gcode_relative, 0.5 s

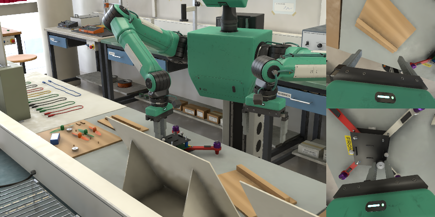R 557 -22 78, 0 0 -100, 100 0 0, 23. L 564 384 171, 0 0 -100, -3 -100 0, 110. Base. Camera 1688 824 680, -76 -56 -33, -58 81 -4

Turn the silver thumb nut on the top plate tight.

T1 G91 G1 X0.1 Y-0.3 Z0.0 A0.1 B0.1 C0.8 S38.5
